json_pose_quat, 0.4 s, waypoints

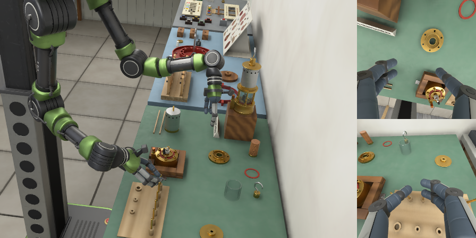R 433 -289 978, 78 10 -62, 13 -99 1, 16, tips 0 -17 146, 12 16 147, -12 16 146. L 609 80 1022, 0 0 -100, 19 -98 0, 74, tips 0 46 145, 12 -45 147, -12 -45 146. Base. Camera 532 -1345 1901, -3 84 -54, 99 9 8
{"right": {"position": [0.433, -0.289, 0.978], "rotation": [0.026, -0.897, -0.061, -0.436], "gripper": 0.016, "thumb": [0.000, -0.017, 0.146], "index": [0.012, 0.016, 0.147], "middle": [-0.012, 0.016, 0.146]}, "left": {"position": [0.609, 0.080, 1.022], "rotation": [0.002, 0.995, 0.097, 0.000], "gripper": 0.074, "thumb": [0.000, 0.046, 0.145], "index": [0.012, -0.045, 0.147], "middle": [-0.012, -0.045, 0.146]}, "base": [0.000, 0.000, 0.000]}

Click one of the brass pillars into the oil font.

{"right": {"position": [0.431, -0.416, 0.968], "rotation": [0.027, -0.769, -0.032, -0.638]}, "left": {"position": [0.609, 0.079, 1.022], "thumb": [0.000, 0.047, 0.145], "index": [0.012, -0.045, 0.146]}}
